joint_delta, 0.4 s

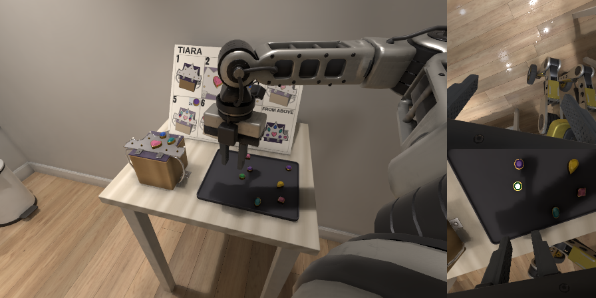R joints 107 71 -103 123 -84 89 -67, 359 -285 877, 1 0 -100, -88 -47 0, 27. L joints 20 116 15 115 -50 109 -149, 259 362 1089, 0 0 -100, 0 -100 0, 110. Torso joints 305. Base. Head -39 39. Camera 107 -54 1189, 60 -49 -63, -63 -78 0

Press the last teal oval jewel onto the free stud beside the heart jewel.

R427631457607397446391500 L499500500500500500499500 B500500500 E500500
